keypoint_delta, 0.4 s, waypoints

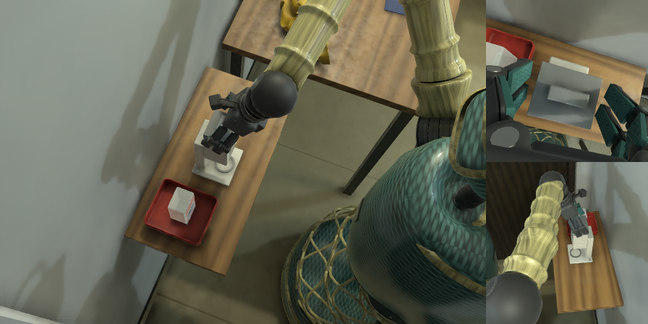R 2 985 501, -42 89 15, 35 1 94, 92. Camera 1193, 5 92 39, 100 -5 0

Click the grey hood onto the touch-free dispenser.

R527441490493500482506500518
